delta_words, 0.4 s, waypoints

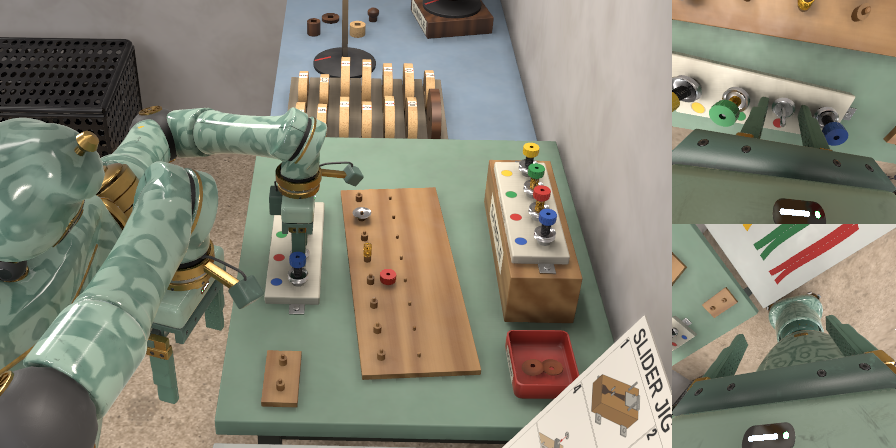R -157 783 780, 0 100 0, -32 0 -95, 110. L -52 978 1210, 0 100 1, -3 1 -100, 42. Base. Camera 1014, 0 61 79, 100 -1 0

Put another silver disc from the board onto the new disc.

R right 0 L right 1 up 34 tipaway 0 B500500500
